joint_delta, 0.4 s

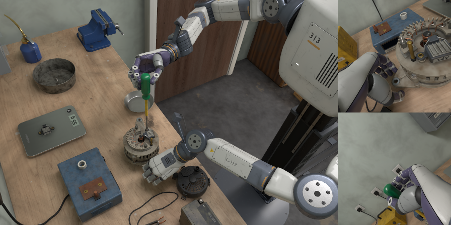R joints 6 61 -15 125 0 -19 146, 555 -224 360, 52 86 -3, 86 -51 6, 19, tips 16 33 123, 20 68 126, 4 67 125, -13 65 123, -28 64 109. L joints 61 7 -91 78 26 -58 91, 578 -115 52, 0 -28 -96, -100 1 0, 44, tips 15 -17 124, 21 -76 125, 4 -76 125, -12 -76 122, -28 -79 109. Torso joints 846. Base. Camera 833 280 914, -38 -52 -77, -85 53 6

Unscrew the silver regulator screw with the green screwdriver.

R776624200336561842565485t501525490i500486496m500491497r501495499 L500500500501500499500499t500500500m500499500r500500500l500500500 B500500500
